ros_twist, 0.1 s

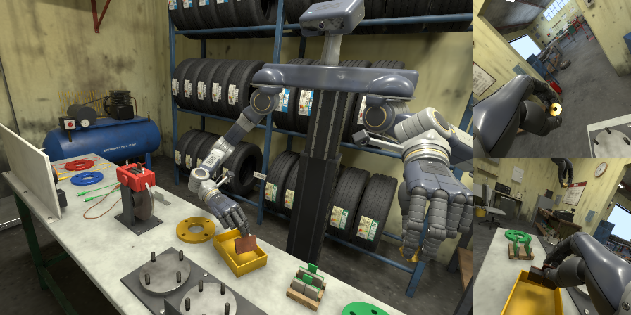R 428 -77 910, -1 63 -78, 48 68 55, 0, tips 15 39 124, 24 54 125, 6 53 126, -10 42 56, -22 42 51. L 604 290 1153, 44 7 -90, -89 -12 -44, 19, tips 15 -30 124, 23 -64 125, 6 -63 125, -10 -43 56, -22 -42 51. Base. Camera 983 219 1379, -80 -49 -34, -53 84 5

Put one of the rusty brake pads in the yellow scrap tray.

right_twist: {linear: {x: 0.000, y: 0.000, z: 0.000}, angular: {x: 0.00, y: 0.00, z: 0.00}}
right_gripper: {position: 0.000}
right_thumb: {thumb_x: 0.000, thumb_y: 0.000, thumb_z: 0.000}
right_index: {index_x: 0.000, index_y: 0.000, index_z: 0.000}
right_middle: {middle_x: 0.000, middle_y: 0.000, middle_z: 0.000}
right_ring: {ring_x: 0.000, ring_y: 0.000, ring_z: 0.000}
right_little: {little_x: 0.000, little_y: 0.000, little_z: 0.000}
left_twist: {linear: {x: 0.000, y: 0.000, z: 0.000}, angular: {x: 0.00, y: 0.00, z: 0.00}}
left_gripper: {position: 0.004}
left_thumb: {thumb_x: 0.000, thumb_y: 0.000, thumb_z: 0.000}
left_index: {index_x: 0.000, index_y: 0.000, index_z: 0.000}
left_middle: {middle_x: 0.000, middle_y: 0.000, middle_z: 0.000}
left_ring: {ring_x: 0.000, ring_y: 0.000, ring_z: 0.000}
left_little: {little_x: 0.000, little_y: 0.000, little_z: 0.000}
cmd_vel: {linear: {x: 0.000, y: 0.000}, angular: {z: 0.00}}
